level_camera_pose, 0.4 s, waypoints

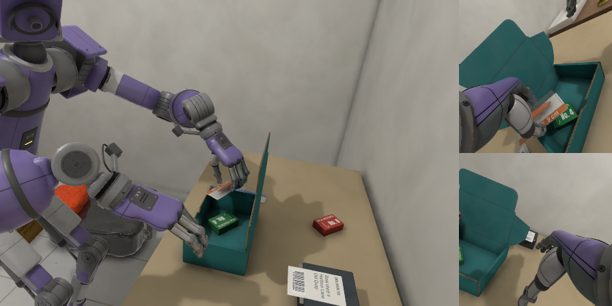R -72 416 452, 25 95 18, 94 -20 -26, 96, tips 15 -12 123, 21 106 124, 4 106 125, -13 107 122. L 30 461 730, 14 99 6, -73 6 68, 38, tips 16 -18 124, 20 -71 125, 4 -71 125, -13 -71 121. Base. Camera 591, 4 45 89, 100 -8 0
R482604363525595518594480474096t500500500i500500500m500500500r500500500 L508615432514599506427506568038t500500500i500500500m500500500r500500500 B500500500

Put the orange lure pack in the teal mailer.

R482604363526595518594480474096 L506617406515599503439507579024t499485497i500507499m500505499r500501500
